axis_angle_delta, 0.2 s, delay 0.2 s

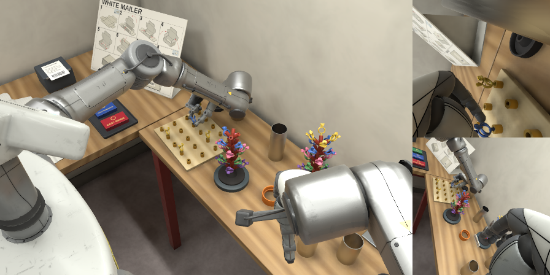R 387 -197 389, 0 0 -100, 71 70 0, 104, tips 9 -10 133, 25 112 135, 7 113 135, -11 113 131. L 654 416 45, -58 11 -81, -14 -99 -3, 13, tips 15 -30 134, 16 -72 136, 7 -47 80, -11 -44 71. Base. Camera 69 -405 960, 43 56 -71, 77 -64 -3

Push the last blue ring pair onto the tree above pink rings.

right position: 0.0 0.0 0.0; thumb: 0.0 0.0 0.0; index: 0.0 0.0 0.0; ring: 0.0 0.0 0.0
left position: 0.0 0.0 0.0; gripper: 0.4; thumb: 0.0 -0.5 0.0; index: 0.0 0.8 0.0; middle: -0.1 0.0 0.0; ring: 0.0 0.0 0.0
